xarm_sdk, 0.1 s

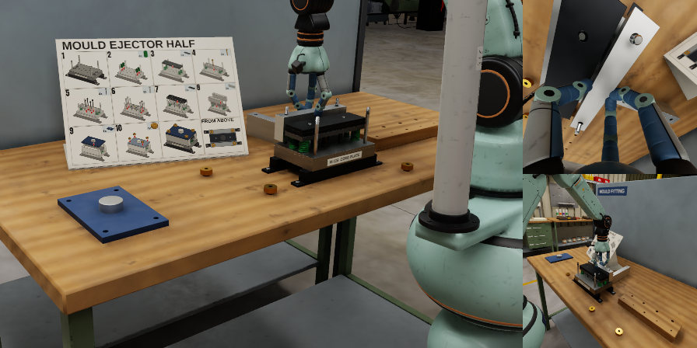R 468 8 1028, 0 -3 -100, 100 0 0, 16, tips 0 -35 146, 5 4 145, -4 4 145. Base. Camera -540 973 1380, 72 -60 -35, -63 -78 4
arm.set_servo_cartesian([467.8, 7.8, 1028.2, 179.9, 1.7, 90.0])
arm.set_gripper_position(96)
arm.move_thumb(0.0, -35.5, 145.8)
arm.move_index(5.1, 4.2, 144.8)
arm.move_middle(-4.5, 4.1, 145.0)
base.move(0.0, 0.0, 0.0)

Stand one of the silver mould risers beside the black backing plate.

arm.set_servo_cartesian([468.0, 7.7, 1030.6, 179.9, 1.7, 90.1])
arm.set_gripper_position(121)
arm.move_thumb(0.0, -18.5, 140.8)
arm.move_index(-13.8, -7.9, 130.8)
arm.move_middle(14.5, -8.9, 130.0)
base.move(0.0, 0.1, 0.0)
